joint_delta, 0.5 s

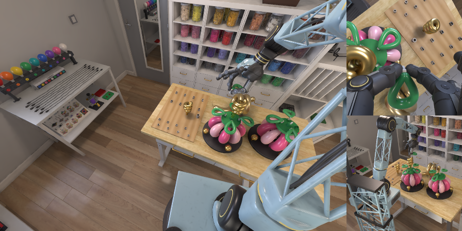R joints 21 14 17 107 16 64 -51, 624 27 364, -3 32 -95, 77 61 18, 3, tips 0 -15 175, 30 95 176, 0 12 177, -30 95 176. Torso joints 635. Base. Camera 13 220 849, 59 14 -79, 22 -97 0

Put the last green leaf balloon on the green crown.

R588491424488514511503497t500507497i500500500m500488495r500499500 B500500500
